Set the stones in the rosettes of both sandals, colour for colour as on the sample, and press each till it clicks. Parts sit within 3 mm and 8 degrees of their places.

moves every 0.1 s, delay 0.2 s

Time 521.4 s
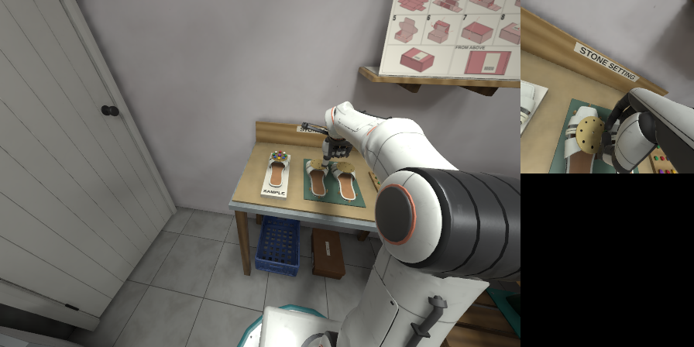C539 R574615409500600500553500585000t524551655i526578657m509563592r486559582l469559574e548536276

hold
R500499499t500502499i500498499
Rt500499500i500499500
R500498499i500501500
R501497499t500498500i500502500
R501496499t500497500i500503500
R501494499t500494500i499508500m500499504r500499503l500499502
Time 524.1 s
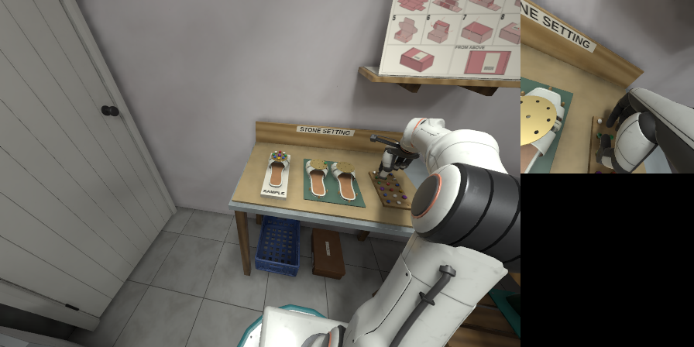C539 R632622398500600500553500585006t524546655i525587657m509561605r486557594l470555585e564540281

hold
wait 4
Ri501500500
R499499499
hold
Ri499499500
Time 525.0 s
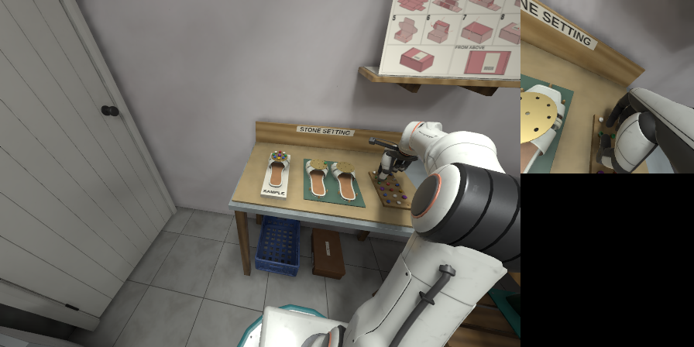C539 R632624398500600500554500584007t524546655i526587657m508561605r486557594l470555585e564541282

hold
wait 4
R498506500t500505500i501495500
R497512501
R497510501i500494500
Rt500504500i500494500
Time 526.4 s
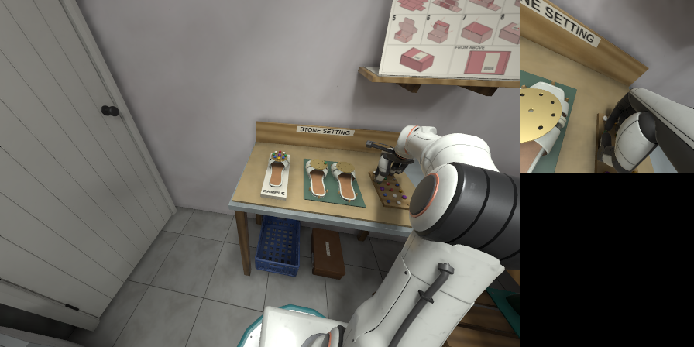C539 R631628399500600500554500584000t524549655i526578657m509561605r486557594l470555585e564541282

Rr500500496
Ri500496498m500500495r500500496l501501496
Rm501500496r500500496l501501496
Rm501500496r500500496
R500497499m500500496r500501496l500501497
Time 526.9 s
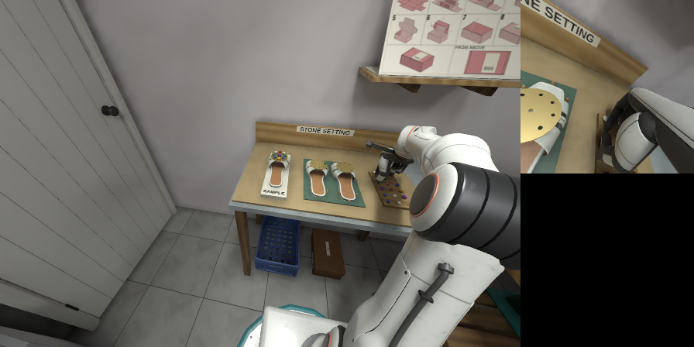C539 R631628399500600500554500584000t524551655i527578657m509562599r486557589l470556580e565541282

R500494499m500500496r499501496l500501497
R500491499
R499489499m500501497r499501498l500501498
R497486499
R495481500r500502498l500501499
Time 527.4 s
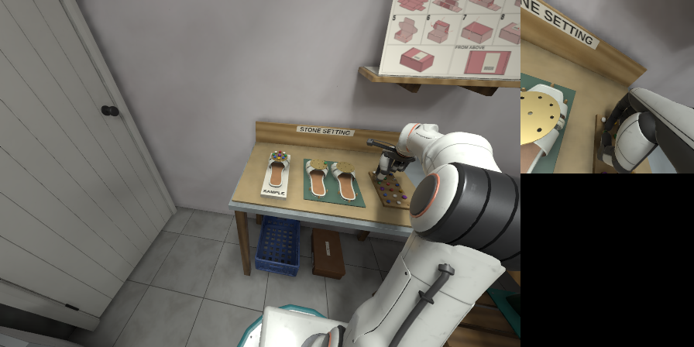C539 R631625399500600500554500584000t524551655i526578657m509562594r486557583l470557575e564541282

R488477501
R479476503
R466478506
R455479508
R449483508
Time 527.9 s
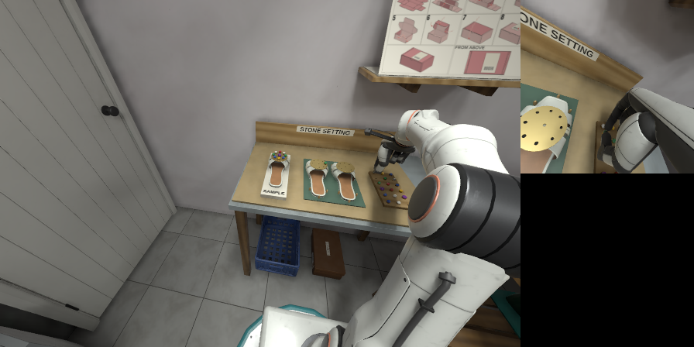C539 R624615400500600500554500584000t524551655i526578657m509563592r486559582l469559574e561539280

R449488508
R448492509
R447494510
R446498509500499501500
R447500509
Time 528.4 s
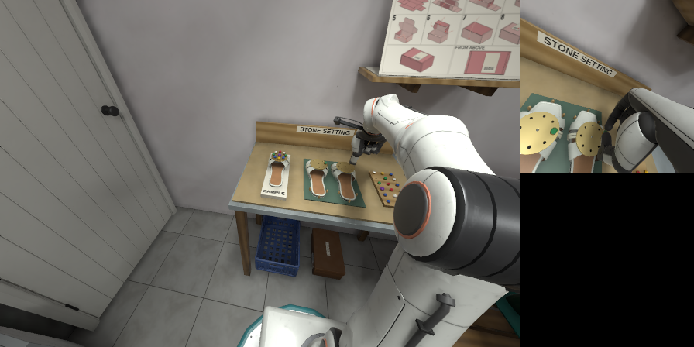C539 R597608405501600500554499584000t524551655i526578657m509563592r486559582l469559574e553536275

R447503509
R449505508
R458507507
R470508505
R482507502
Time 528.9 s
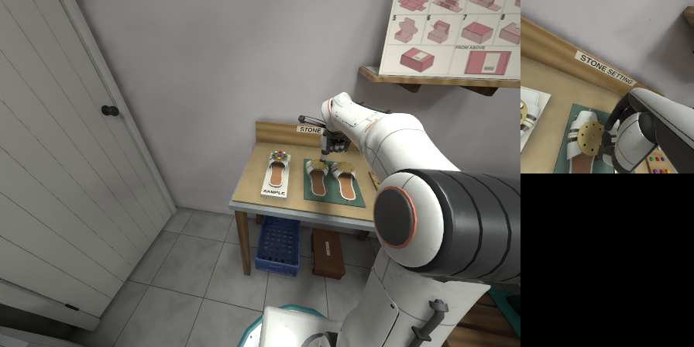C539 R571609409501600500553499585000t524551655i526578657m509563592r486559582l469559574e547536275

R490506501
R496504500
R499503499
hold
hold
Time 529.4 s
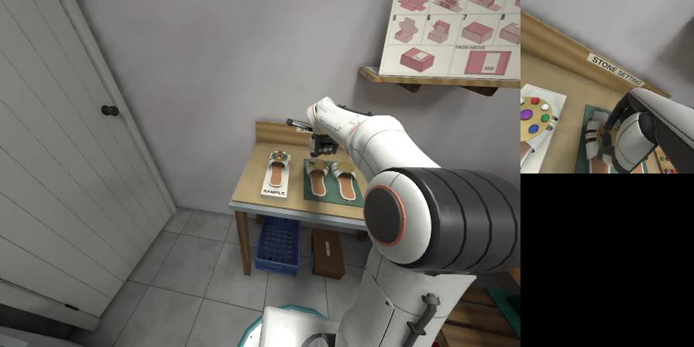C539 R561613411500600500553500585000t524551655i526578657m509563592r486559582l469559574e545537277

R500499499
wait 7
R501499499
R502499499
hold
hold
hold
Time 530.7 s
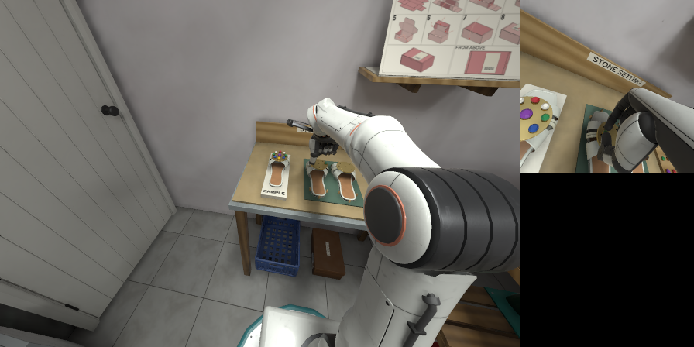C539 R561613411500600500553500585000t524551655i526578657m509563592r486559582l469559574e545537277

R499500499
R499502500
R499503500
R500502499
R500501499
R500501499
R500502499
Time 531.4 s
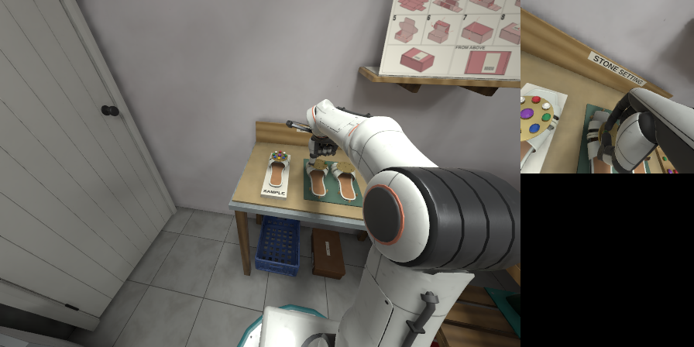C539 R560615411500600500553500585000t524551655i526578657m509563592r486559582l469559574e545537278

hold
R501500498
hold
hold
hold
R500499499t500503499i500498499
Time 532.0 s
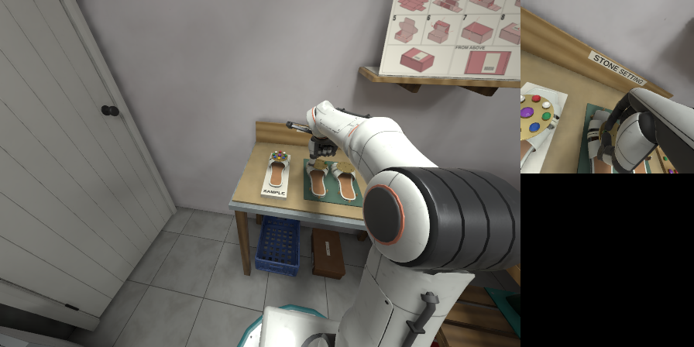C539 R560615411500600500553500585000t524551655i526577657m509563592r486559582l469559574e545537278

Rt499500500i500499500
R500498499t500499500i500501500
Rt500498500i500502500
R501496499t501497500i500503500
R501493499t500494500i499508500m500499504r500499503l501498503
R504491499t500497500m500499509r500500505l501497504
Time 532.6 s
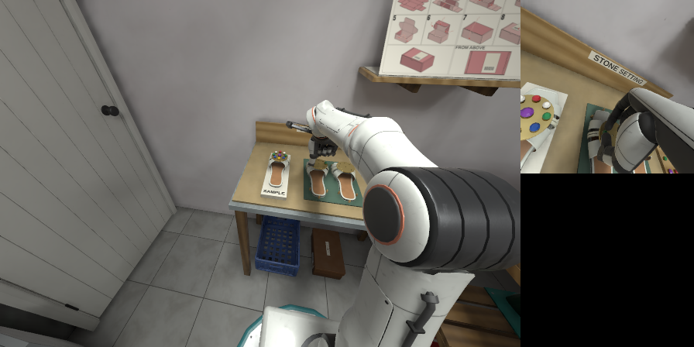C539 R560615411500600500553500585000t524549655i526579657m509563592r486559582l469559574e545537278

R508490499t500499500m500499510r500499505l500499503
R515490498m500500504l500499502
R523490497m500500503r500500503l500500502
R532492497m500500503r500500503l500500502
R541492496l501500502
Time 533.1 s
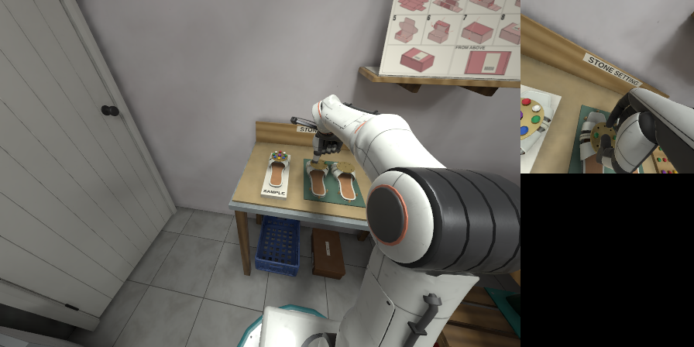C539 R565611411500600500553500585006t524546655i525586657m509561601r486558587l469556578e546537277

R546494496m499501503r500500503l501500502
R549496496r500500503l501500502
R549499496l500500502
R549500495m500500501r500499502l500500503
R550502495r500499502
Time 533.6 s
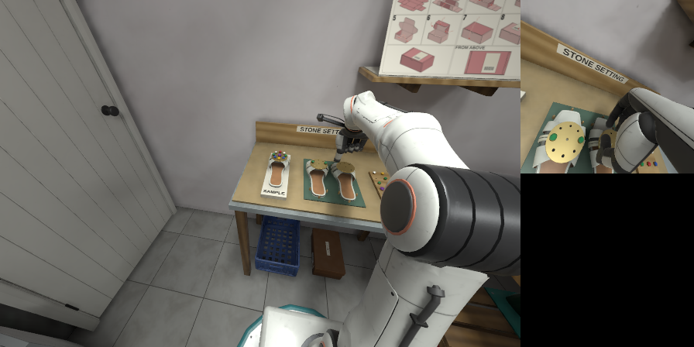C539 R589608410499600500553500585007t524546655i525587657m509562605r486558592l470556582e551537278

R549504495
R548506496500501499500l501499501
R548509496
R546514496
R542519496
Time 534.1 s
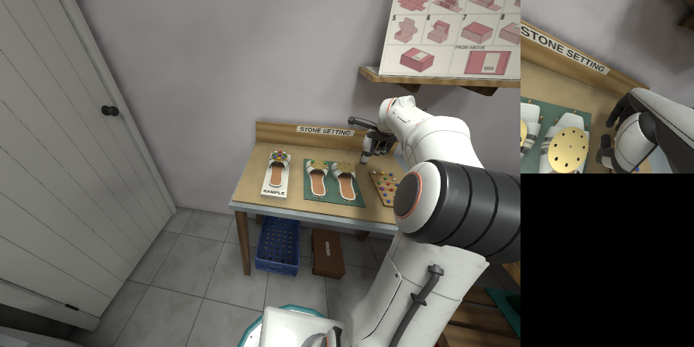C539 R616611408499600499553501585006t524546655i525587657m509561605r486557594l470556585e559540283

R532521496
R521519497
R510515498
R503511499
R500507500
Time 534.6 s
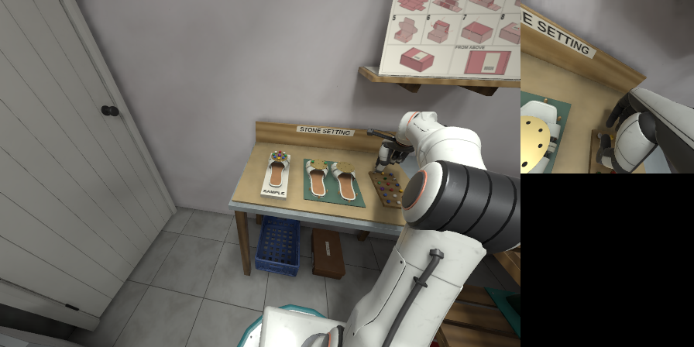C539 R633621407499600499554501584006t524546655i525587657m509561605r486557594l470555585e567544288

R500504499
R499501499
hold
hold
R500499500
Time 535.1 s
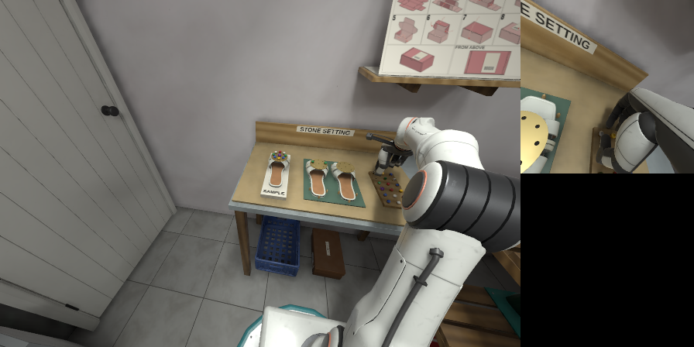C539 R634624407500600500554500584006t524546655i525587657m509561605r486557594l470555585e568545289

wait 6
R499499499
hold
hold
hold
R497505500t500505500i500495500
R496511501
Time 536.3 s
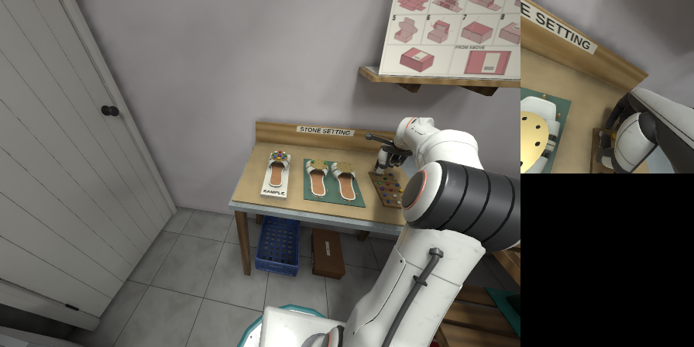C539 R634624407500600500554500584006t524546655i525587657m509561605r486557594l470555585e568545289

R497509500t500505500i501494500
Rt500504500i501494500
Rt500498500i501494500
Ri500494499
Rt500500499i500498499
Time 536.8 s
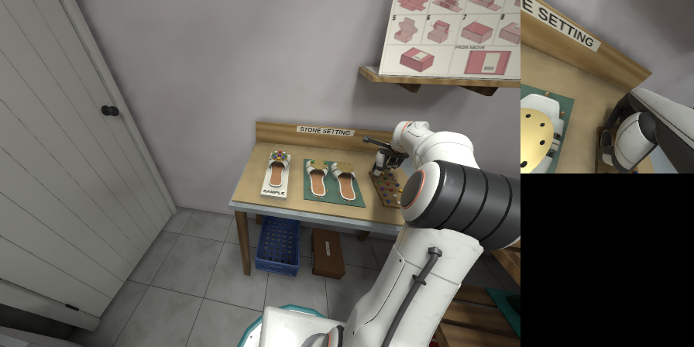C539 R633628407500600500554500584000t524551655i526581657m509561605r486557594l470555585e568545289

Rt500505498i500498498m500500497r499501497l500501498
Rt501506498m500499495r500500496l501500496
Rt501506498i501497498r500500496l501500496
Rm500500495r500500496l501501496
Rm500500495r500500496l501501496
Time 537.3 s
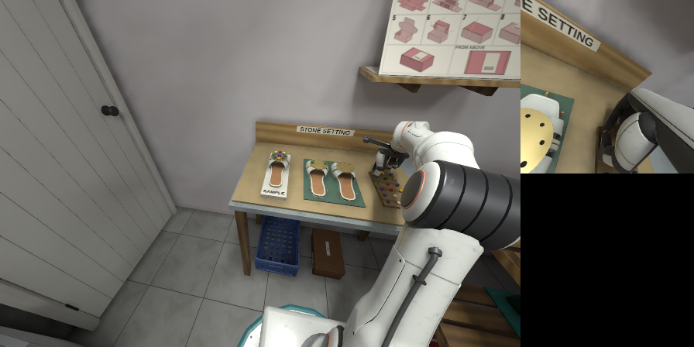C539 R633628407500600500554500584000t524551655i526578657m509561603r486557592l470556583e568545289

Rt500504498r500500496
R499497499m500500496r500501496l500501497
R500495499
R500491500t500505498m500501497r499501497l500501497
R500489500
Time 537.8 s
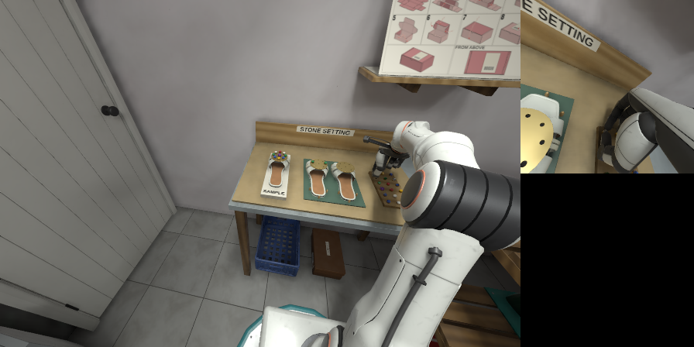C539 R633627407500600500554500584000t524551655i527578657m509561596r487557586l470557577e567545289

R498486499m500502498r499502498l500501498
R496483499
R491479500
R485477501
R474476503
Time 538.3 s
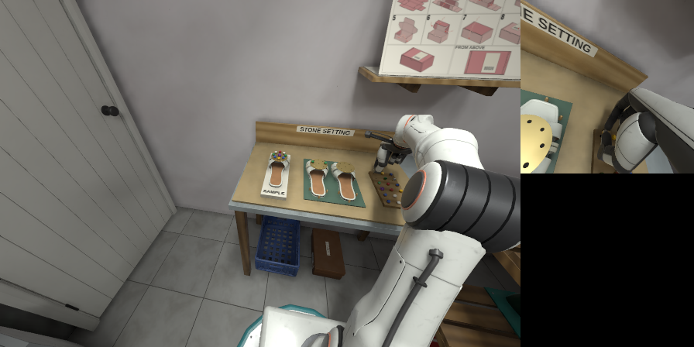C539 R632621407500600500554500584000t524551655i527578657m509563592r486559582l469559574e567544288

R464477504
R457481504
R455487504
R454491505
R455493505
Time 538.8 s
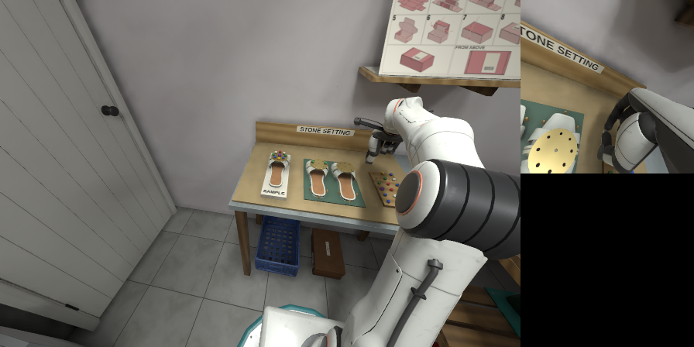C539 R617610409501600500554499584000t524551655i527578657m509563592r486559582l469559574e560541284

R454498504500499501500
R453500504
R454503504
R456505505
R464507504
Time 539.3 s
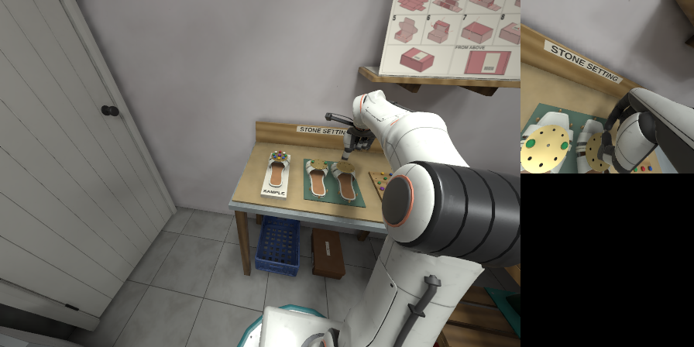C539 R591608412500600500553499585000t524551655i527578657m509563592r486559582l469559574e552538280

R475507502
R485507500
R491506500
R497504500
R499503499
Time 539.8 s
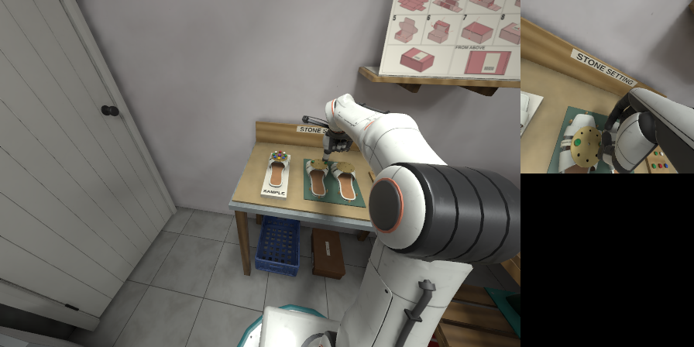C539 R574611414500600500553500585000t524551655i527578657m509563592r486559582l469559574e548538280

hold
hold
hold
hold
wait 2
R501499498
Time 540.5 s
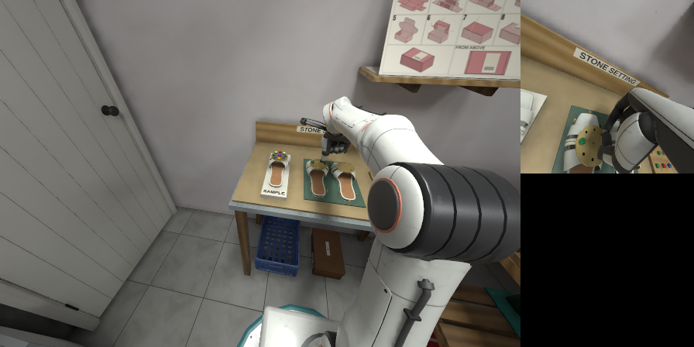C539 R573613414500600500553500585000t524551655i527578657m509563592r486559582l469559574e548538281

hold
Rt502505498m500500499r500501499
hold
hold
hold
hold
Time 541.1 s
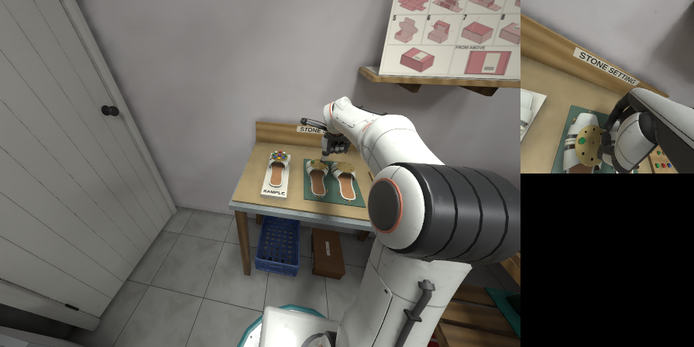C539 R573613414500600500553500585000t525551655i527578657m509563591r486560582l469559574e548538280

hold
R499501500
R499503501
R499503501
R500502500
R500501499
R500501498
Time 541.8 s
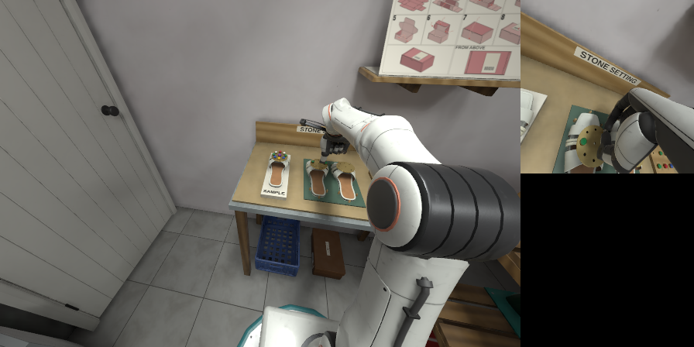C539 R573614414500600500553500585000t525551655i527578657m509563591r486560581l469559574e548538281

R500502498
hold
hold
hold
hold
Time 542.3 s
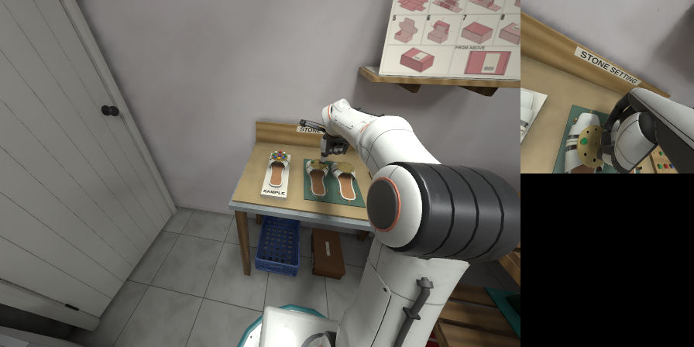C539 R573615414500600501553500585000t525551655i527578656m509563591r486560581l469559574e548538281

R500500498
R500498498
R500497498
hold
R500499498
R500501499
R500502499
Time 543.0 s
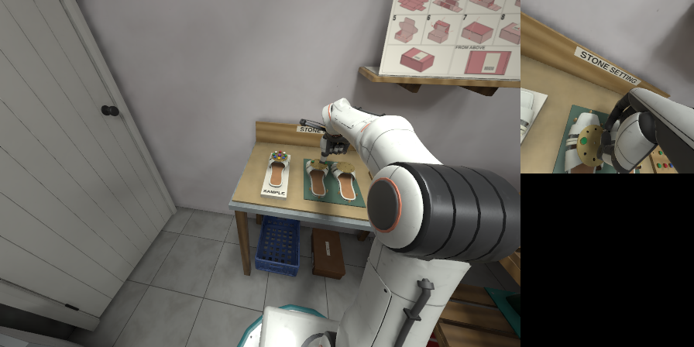C539 R573614414500600500553500585000t525551655i527578657m509563591r486560581l469559574e548538281

R500502499
hold
R501500499
hold
hold
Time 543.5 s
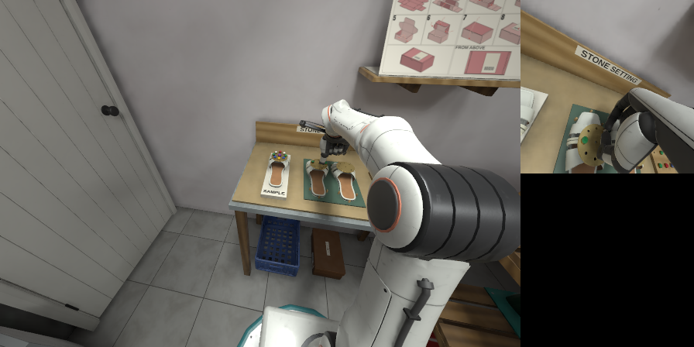C539 R573615414500600500553500585000t525551655i527578657m509563591r486560581l469559574e548538281

hold
Rt500502499i500498500
R500499499t500499500i500499500
Ri500501500
R500498499t500498500i500502500
R500496499t500497500i500504500
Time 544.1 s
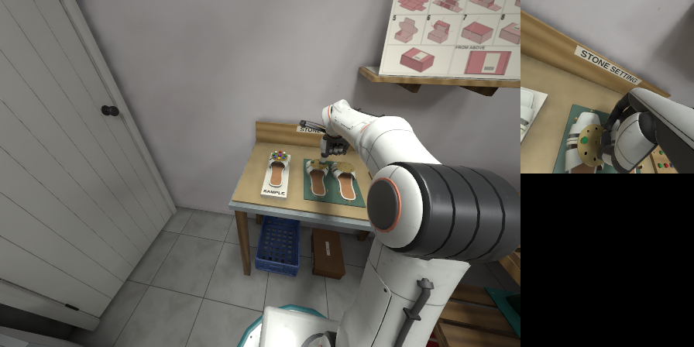C539 R573615414500600500553500585000t525551655i526578657m509563591r486560581l469559574e548538281

R501493498t500495500i499507500m500499503r500499502l500499502
R503491496t500497500m500499508r500498506l500500504
R507490493i499504500m500498510r500499506l500499505
R513490489t499500500m500500509r500499503l500500505
R519490484m500500503r500500503l500499502
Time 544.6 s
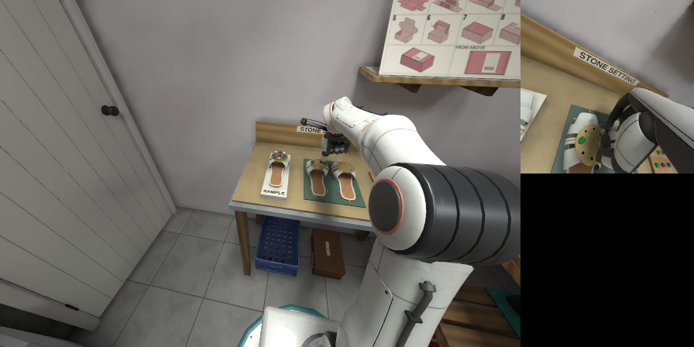C539 R574612413500600500553500585006t525546655i526586657m509562596r486558585l469558577e548538280

R527491477m500500503r500500503l500500502
R535492472m500500503r500500503l500500502
R540495468r500500503l501500502
R542497466r500500503l501500502
R542500465l501499501
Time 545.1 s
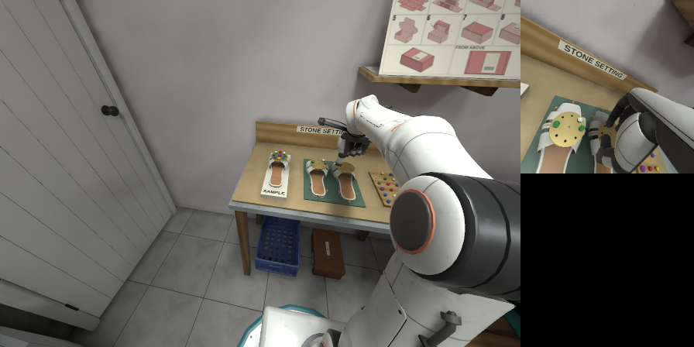C539 R588608402500600501553500585006t524546655i525586657m509561604r486558590l469558581e550535272

R542503466r500499502l500499501
R542506467l500499501
R541509467499501499500l501499501
R539515467l501499501
R536520470l501499501
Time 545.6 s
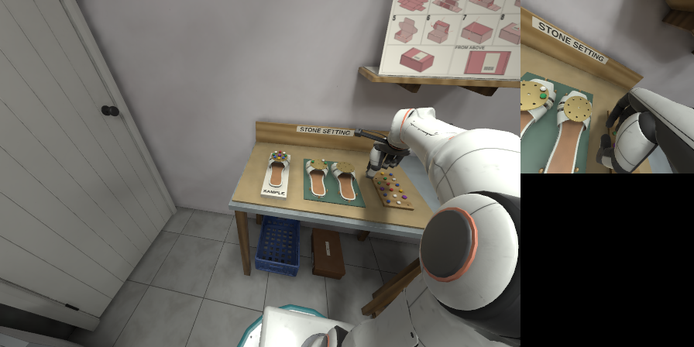C539 R611610384499600501553500585006t524546655i525586657m509562605r486557593l469556583e551533263

R528522477
R518521485
R508518492
R503513497
R501508498
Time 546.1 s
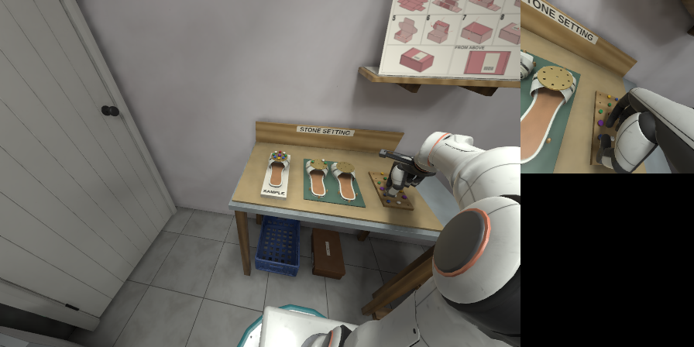C539 R626620372500600500553500585006t524546655i525586657m509562605r486557594l470555584e552533261

R500504499
R500502499
hold
hold
hold
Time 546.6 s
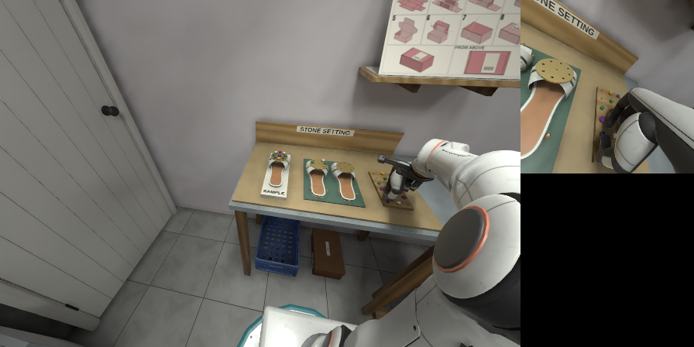C539 R627625372500600500554500584006t524546655i525586657m509562605r486557594l470555584e553534262

hold
R499499500
hold
R499500500
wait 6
R499504500t500505500i500495500
R499508501
R499507501t500505500i500494500
